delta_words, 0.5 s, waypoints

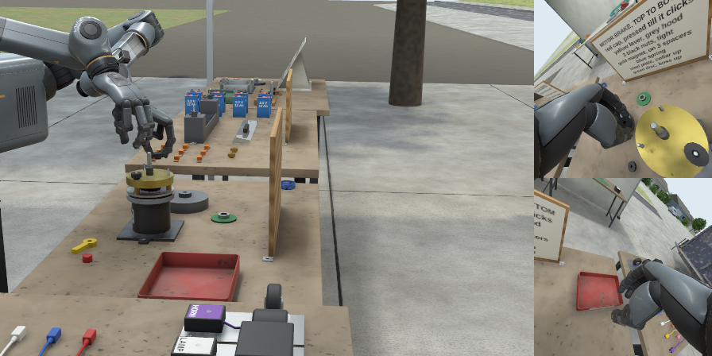R -268 299 1359, 1 100 0, 77 0 -64, 33, tips 17 22 123, 26 71 125, 6 72 125, -13 41 67. L -269 402 1676, 0 100 -1, -88 0 -48, 16, tips 17 -30 123, 25 -64 124, 6 -61 124, -14 -43 56. Base. Camera 591, 0 27 96, 100 -1 0

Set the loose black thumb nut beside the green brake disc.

R right 1 tipaway 0t500500501i500500500m500500500r500500500 L right 148 down 105 away 84 cw 28 close 14t502483495i499509497m500508497r500500500 B500500500
